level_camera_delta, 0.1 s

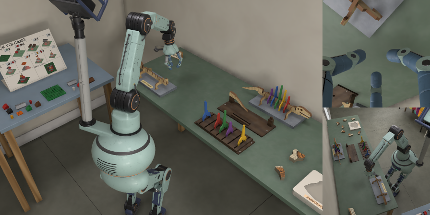R 13 1150 1792, 11 99 -11, 65 1 76, 36, tips 0 -26 147, 23 13 146, -23 13 147. Base. Camera 1282, -3 64 77, 100 5 0

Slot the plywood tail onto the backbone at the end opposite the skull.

R542503474503517500501i500500500m500500500 B500500500
